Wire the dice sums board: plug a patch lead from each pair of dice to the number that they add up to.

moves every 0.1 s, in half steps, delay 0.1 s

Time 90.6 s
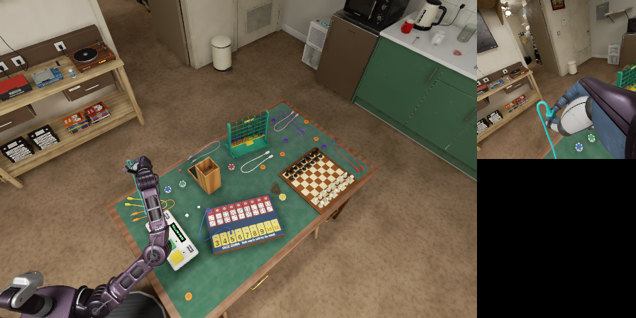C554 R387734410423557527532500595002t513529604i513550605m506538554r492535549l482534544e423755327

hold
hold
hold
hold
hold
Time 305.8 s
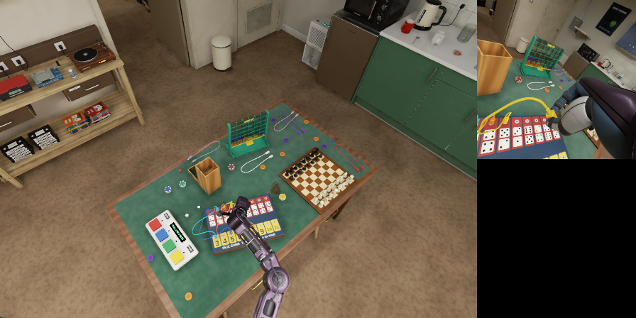C554 R497792393489595528537478590001t511530604i514549605m506538553r492536547l482535543e534768305

R445480502512518538500
R445480504512520536500
R447484502512520536500
R451498501512520536500
R463532500512520536500
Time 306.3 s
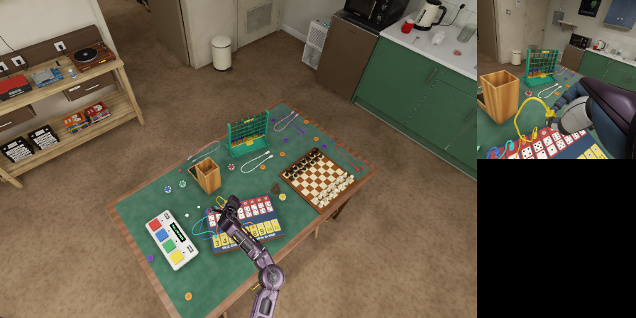C554 R482787395464584542559485580001t512530604i514549605m506538553r491536547l482535543e528768307

R473568499512518536500
R487602497511516532500
R499618496510516530500
R517620495509520525500
R536614495507526519500e511532495
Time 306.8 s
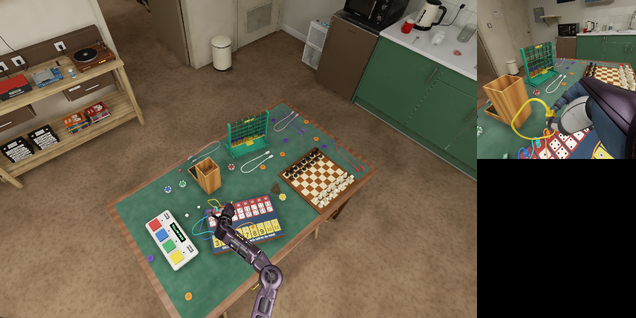C554 R477803395452569553571495570001t513530604i514549605m506538553r491536547l482535543e530775307

R562598494505532511500
R582584490503538505500
R590576488501540502500
R584568488500536500500
R566564482500528500500
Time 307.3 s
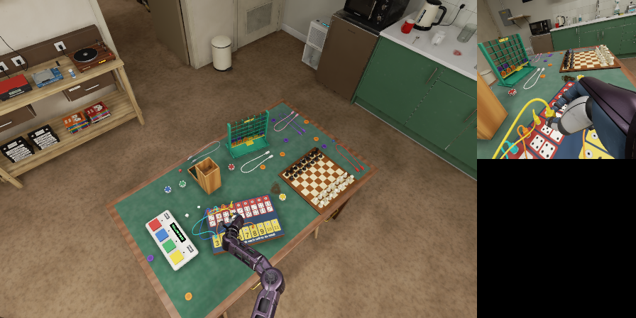C554 R492827394461563568587500549001t513530604i514549605m506538553r491536547l482535543e533782306

R548556477500522500500
R534552472499516498500
R528548474499514498500
R526546474500512500500e508534492
R525542477500512500500e513544486
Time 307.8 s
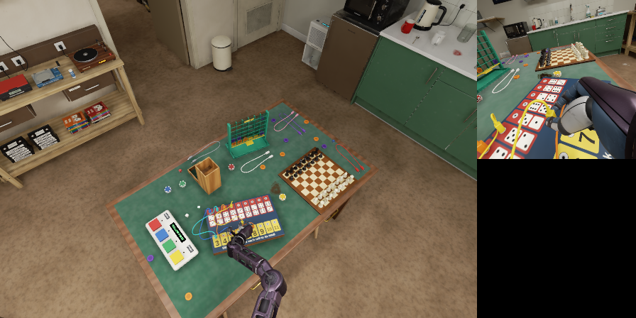C554 R505841390474563574594500533001t513530604i514549605m506538553r491536547l482535543e534786305

R520526482e511534489
hold
hold
R498498499
hold
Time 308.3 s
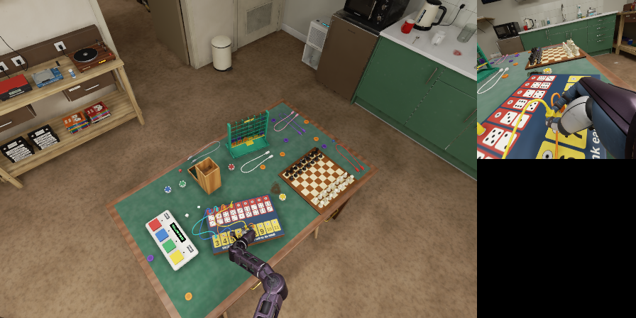C554 R509847387478563575596500528001t513530604i514549605m506538553r491536547l482535543e536792303

R498502499501500502500e501510498
R499506498503500505500e506524492
R503508497506502507500e509530487
R505508497505502505500e506526490
R503508497e502518493
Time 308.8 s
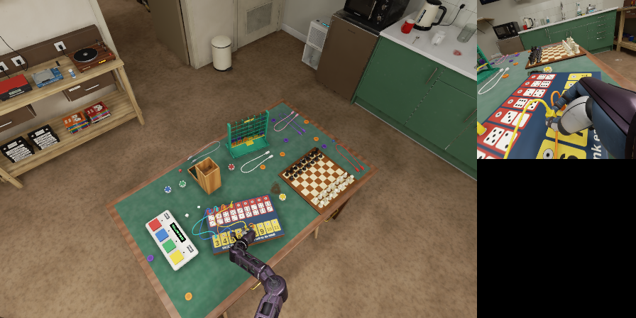C554 R509848387477560576596502527001t513530604i514549605m506538553r491536547l482535543e537795301

R499508498
R499508498
R499508498
R499506496
hold
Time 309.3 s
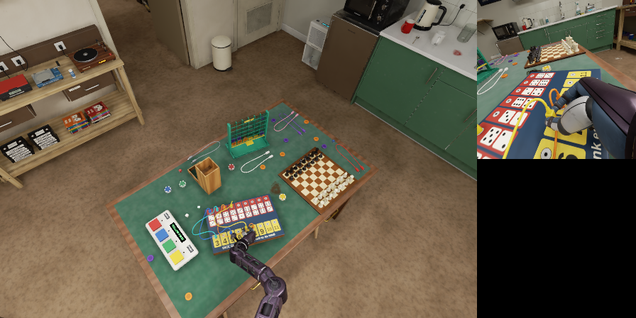C554 R509850387477560577596502527001t513530605i514549605m506538553r491536547l482535543e537798301

hold
hold
R498506501498500499500t502522491i503480491
R498508501495500495500t503526488i504475488
R498508501490500494500t503527487
R498508499490500494500
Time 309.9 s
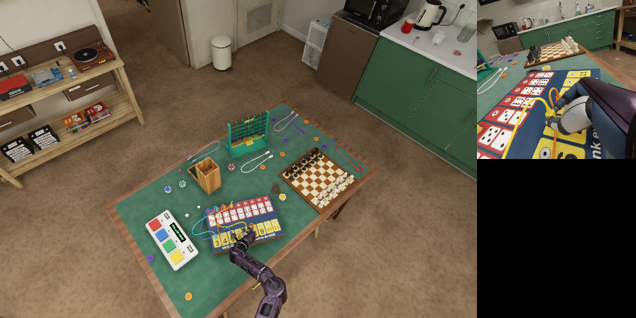C554 R509850387478561576596502527001t513530604i513548605m506538553r491536547l482535543e536798301

R496508499491500496500i505475487
R496510499491498496500
R496514499
R493520498t502525488i505474487
R493524498498500499500
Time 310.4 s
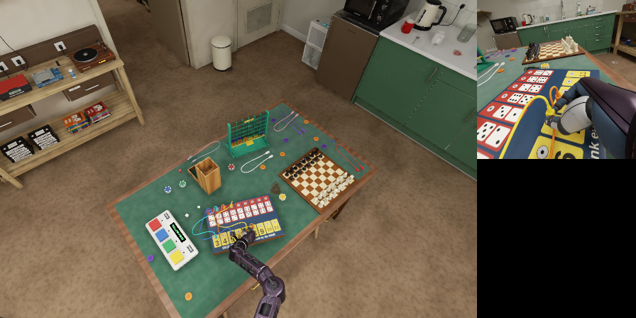C554 R509851387479566572596500527000t514531604i514549605m506538553r491536547l482535543e535798301

R491528498
hold
Rt499525488
Rt500525488
hold
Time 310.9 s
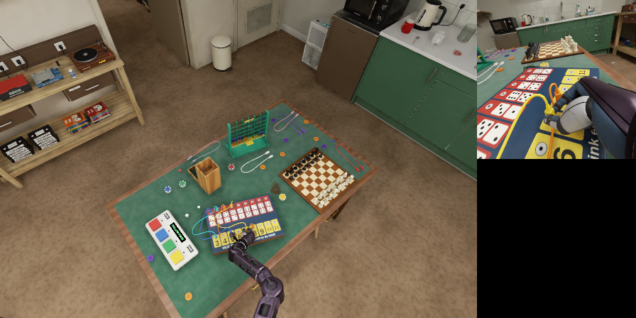C554 R509853386480566573596500527000t517531604i514549605m506538553r491536547l482535543e534800301

hold
R492522500
R492524500
hold
hold
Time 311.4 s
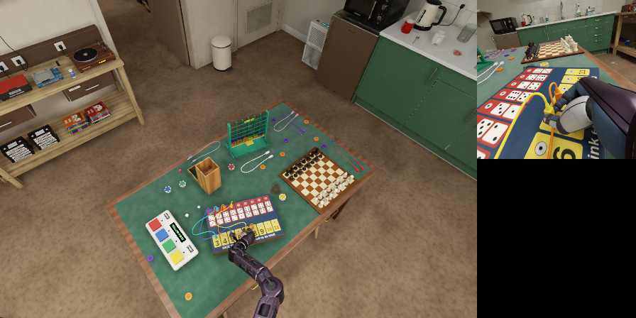C554 R509854386480566573596499527000t519531604i514549605m506538553r491536547l482535543e534800301

hold
R496508501t497522491i504477489
R499500502t497516494i503483493
R499498502t499505498i501494498
Rt500499500i499501500
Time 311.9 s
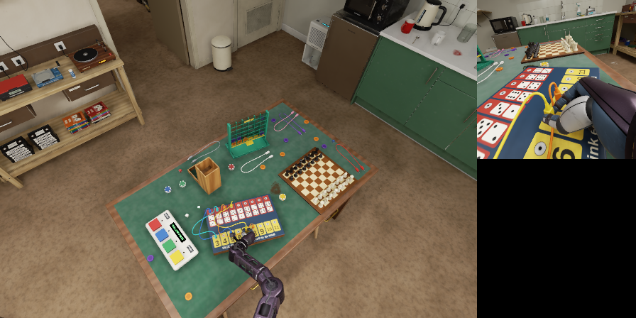C554 R509853386480566572596500527000t519530604i515549606m506538553r491536547l482535543e534800301

Rt500498500i498503500
Rt501496500i499505500
Rt497493500i499507500m500499504r500499503l500500502
Rt495494500i498507499m500500505l500499503
Rt495496500m500500505r500498506l501498505
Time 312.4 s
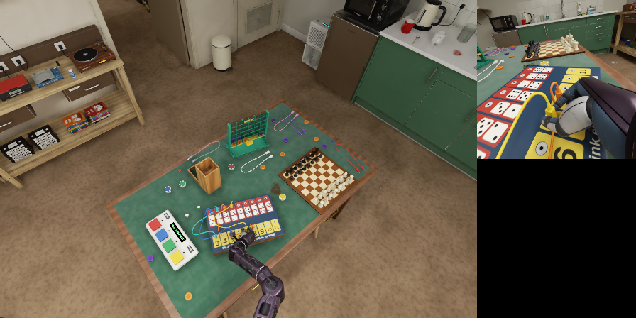C554 R509854387480567571596500527007t519526604i514553605m506537554r491536547l482535543e534800301

R501494496t496499500i498506500m500500502r500500503
R505478486m500500502r500501503l500500502
R508456475i499505501r500500502l500500501
R510430475m500500502l500500501
R505414480i500498500l500500501
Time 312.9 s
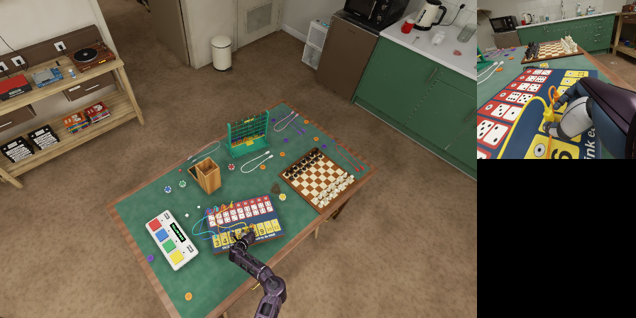C554 R510850385480567571596500527013t513522604i512560605m506537559r491535553l482533548e537797301

R501416489i501497500m499500502r500500501l500500501
R498432494i501497500
R499460498r500499501l501500501
Rm500500501
R498496499i500499500
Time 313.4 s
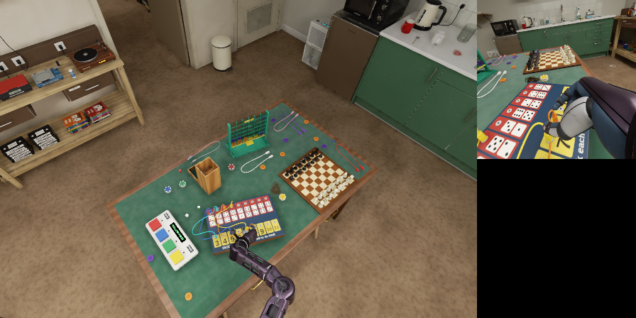C554 R511833382480567571596500527012t513522604i513558605m505537561r491535555l482533550e543789299

hold
Rm500500501
R499514498498500501500
R503538495496500499500
R502558499493500498500
R497560513
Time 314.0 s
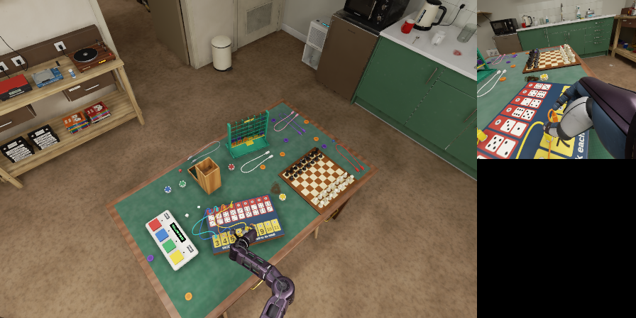C554 R511838382480568570596500527012t513522604i513557605m505537562r491534555l482533550e542791299

R492550523
R492538525
R494522518
R496510509
hold
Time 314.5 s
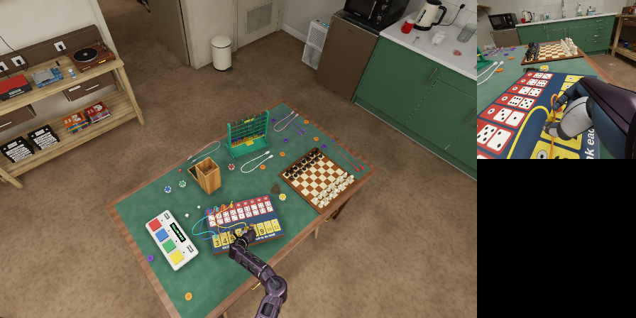C554 R509848387480570569596500527012t513522604i513557605m505537562r491534555l482533550e536797301

hold
Rt500505500i500495500
hold
Ri500495500
Rt499504500i500495500
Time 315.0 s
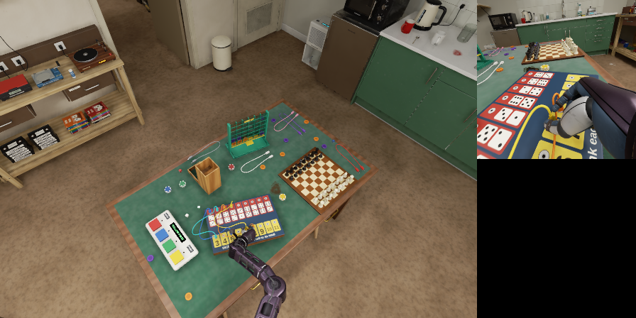C554 R509848387480569569596500527006t513526604i513553605m505537562r491534555l482533550e536797301

Rt499504500i500495500
Rt500504500i501495500
Rt500505500i500495500
Rt500505500i500495500
Rt500501499
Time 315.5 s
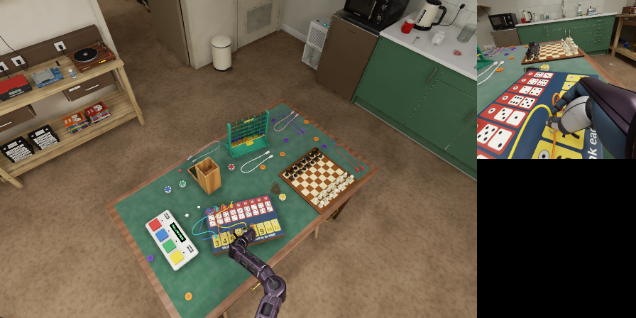C554 R509848387480569569596500527000t512531605i513547606m505537562r491534555l482533550e536797301

Rt501508497i502492497m500500499r500500499l500500499
Rt502515495i503485494m500500497r500500497l500500498
Rt502518494i503483493
Rm500500497l501500498
Rm500500497r500500498l501501498
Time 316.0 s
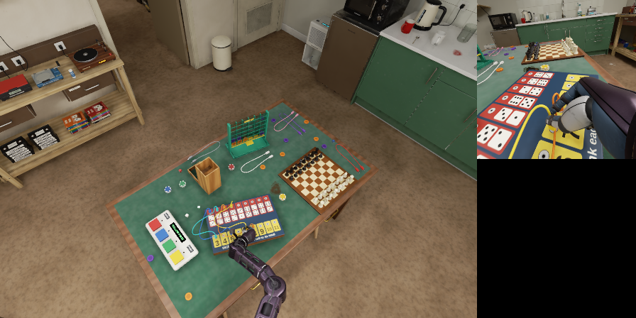C554 R509848387480569569596500527000t513532605i515545606m505537560r491534553l482533548e536797301

Rr500500498
Rm500500497r500500498l500500498
hold
Rt502519493i503481492m500500498r500500498l500500498
R499504498t503522491i504478490m500500498r500501498
R498508499i504478489m500500498l500501498
R498514499i504479490r500501498
R498518501t502519492i504481491m500501499
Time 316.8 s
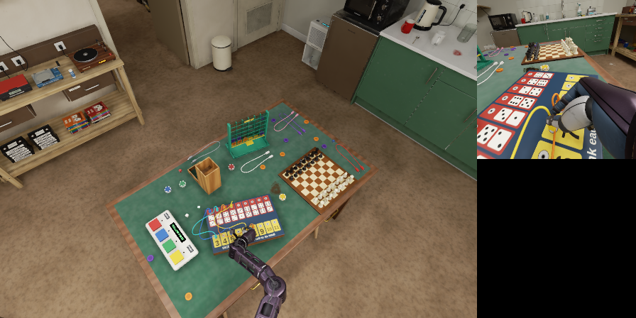C554 R510848387480569569596500527000t513532605i514544606m505537554r492534549l482534544e536797301

R496522501t501514495i502488495r500501499
R496526501t500510497i501491497m500500502r500501501l500500501
Rm500499503r500500503l500500502
R495522503
Rm500500503r500499502l501499502
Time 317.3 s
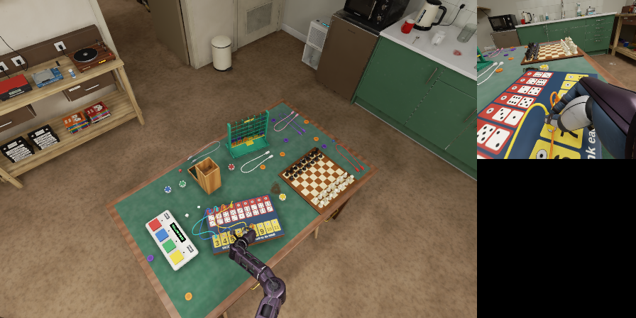C554 R510849386480568570596500527000t516532605i514542605m505537556r492535549l482534545e536798301

hold
hold
R495510503t497509497i501495498m500500501r500500501l500500501
R497496503t497502499i500503500m500499502r500500502
R500478492t497493499i499512500m500499504r500500503l500500501
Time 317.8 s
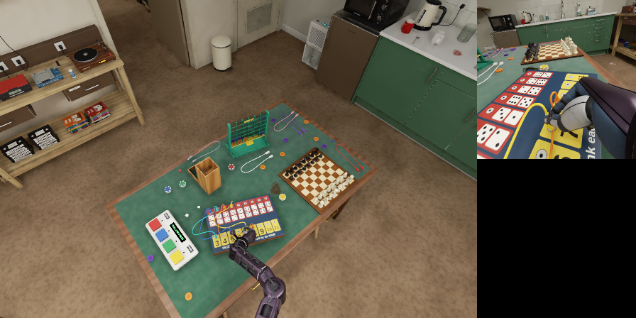C554 R510849386480569570596500527000t516532605i514541605m505537558r492534551l482533546e536798301

R501456481t497491499i498518501m500500504l500500501
R504428476t498491500i498514499l500500501
R503412479t499495500i499507500r500500502l500500501
R501414489t500498500i500501500l500500501
R501430496l500500501
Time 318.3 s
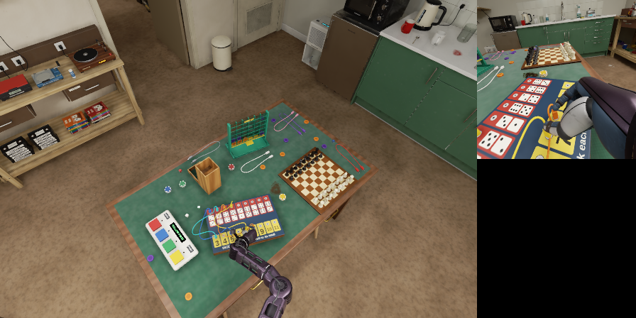C554 R511837383480569569596500527012t512522605i512557605m505537562r492534554l482533548e542791300

R499460498l500500501
R499482498l500500501
hold
Rl501499501
hold
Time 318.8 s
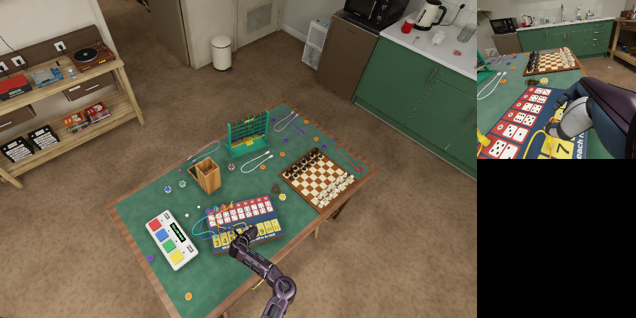C554 R511828383480570569596500527012t513522604i513557606m505537562r492534555l482533550e544788299

R499512496
R500532494
R500556494
R499570498e488518503
R497570505
R494556516
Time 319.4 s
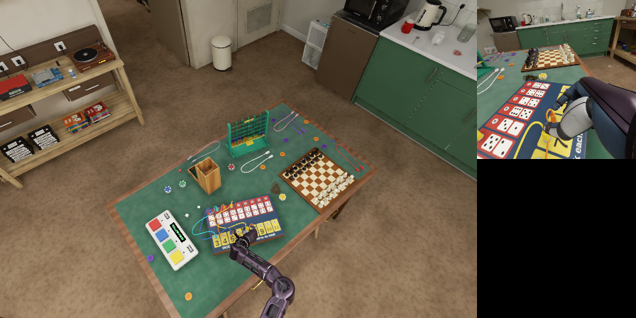C554 R511837382480570569596500527012t513522604i513557606m505537562r492534555l482532550e543790299

R491544521
R492530523
R494518516
hold
hold
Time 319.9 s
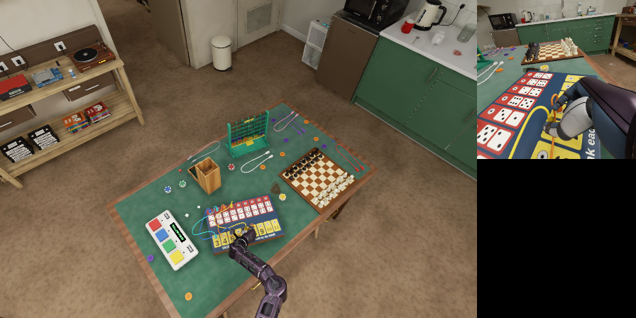C554 R510847387480570569596500527012t513522604i513557606m505537563r492534555l482532550e537796301

hold
Rt500505500i500494500
hold
Ri500494500
Rt500504500i501494500
Rt500504500i501494500
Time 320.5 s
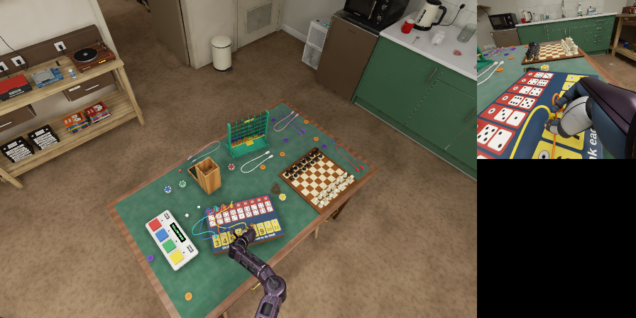C554 R509848387480569569596500527005t513526604i513551606m505537562r492534555l482532550e536797301

Rt500504500i501494500
Rt500504500i501494499
hold
Rt500505498i501493497m500500499
Rt501512496i502487495m500500497r500500498l500500498
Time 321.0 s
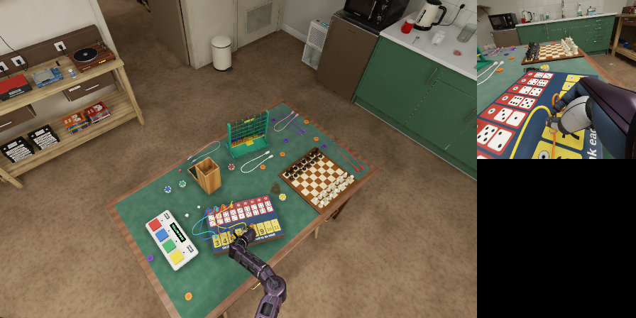C554 R510848387480569569596500527000t513530605i514545606m505537562r492534555l482532550e536797301

Rt501516494i502483493
Rm500500497r500500497l501500498
Rm500500497l501500498
Rr500500498
Rm500500497r500500498l500500498
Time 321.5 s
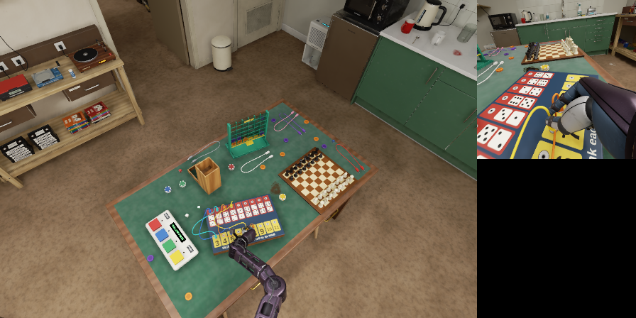C554 R510848387480570569596500527000t513531604i518543606m505537558r492534553l483532547e536797301

hold
Rm500500498r500500498l500500498
Rm500500498r500500498
hold
R500498500m500501498r499501498l500501499
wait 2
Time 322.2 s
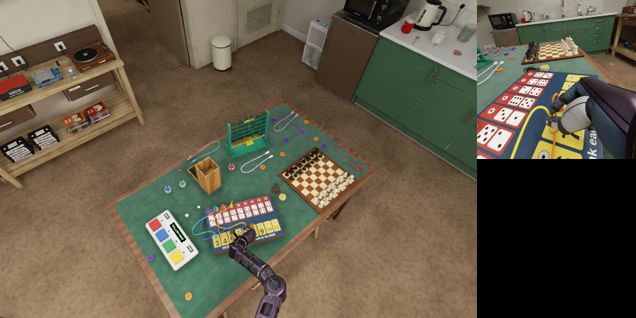C554 R510848387480570569596500527000t513531604i518543606m505538553r492535548l482533544e536797301

hold
R500502500t502519492i500480490r500501499l500501499
R500508500t502521491i500479489
R498512499
R498518499r500501499l500501500
R498522499
R498524499
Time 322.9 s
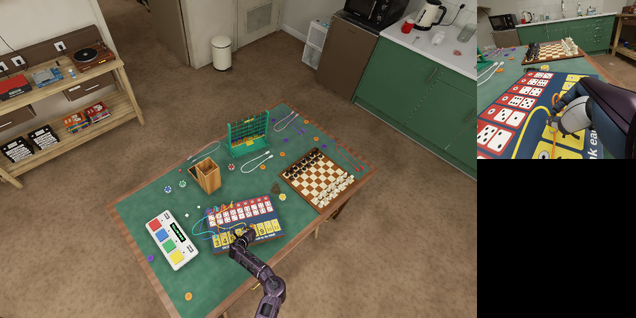C554 R510848387480569570596500527000t513531604i515543605m505538553r491536547l482535543e536797301

R496524501
hold
Rt499516494i502484493
Rt498510497i501490496m500500501r500500501
Rt497507498i500494498m500499502r500499502l501499502
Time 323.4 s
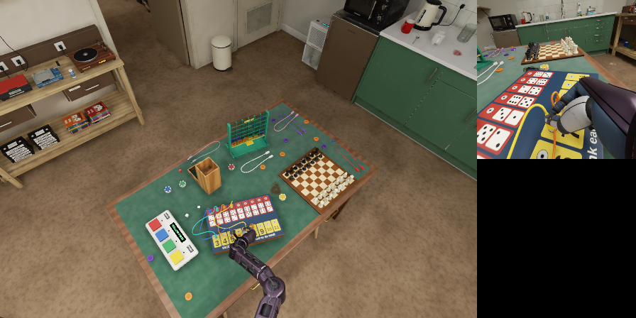C554 R510849387480568570596500527000t516532604i515541605m505538553r491536547l482535543e536798301

R496512501t497506498i500496498m500499503l500500501
R496502501t497500499i499504500m500499504r500499503l500500502
R499486496t497493500i499513501m500499506r500500504l500499503
R502466483t497492500i498518501m500500506r500499503l501498505
R504442476t498492500i498516499r500500502
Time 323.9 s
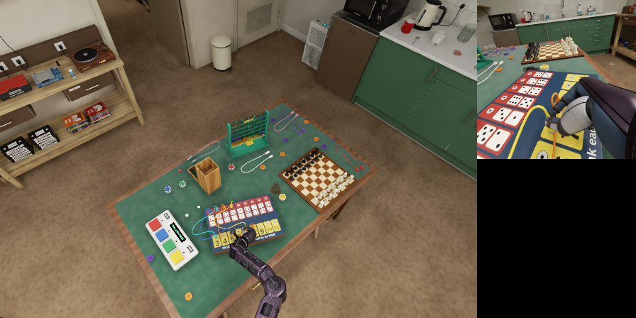C554 R510848387480569569596500527001t513527604i514547606m505536559r492535552l482534546e536797301

R503418474t499496500i499507499r500500502
R504414482i500501500r500500502l500500501
R502420491l500500501
R499446496
R498472501r500499501
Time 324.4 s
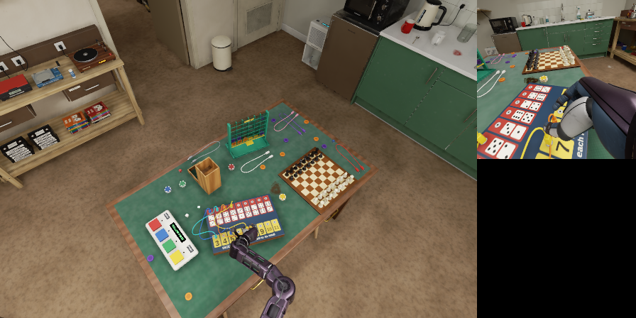C554 R511830383480569569596500527012t512522604i513557605m505537562r492535554l482533550e543789299

hold
hold
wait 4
R497500497
hold
hold
